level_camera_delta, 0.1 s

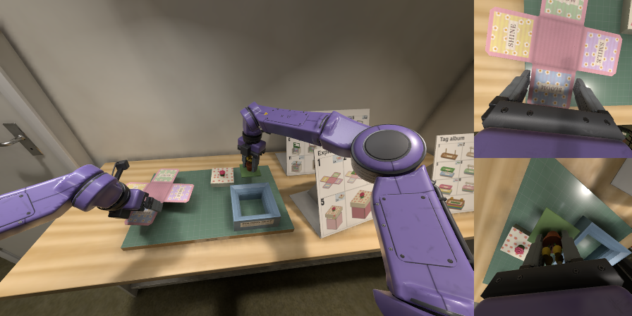R 53 413 491, 0 100 0, 77 0 -63, 34. L -297 431 309, 2 90 43, 100 0 -5, 86. Base. Camera 538, 0 60 80, 100 0 0

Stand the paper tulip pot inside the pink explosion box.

R500460500500500500497 L569482495500497500496 B500500500
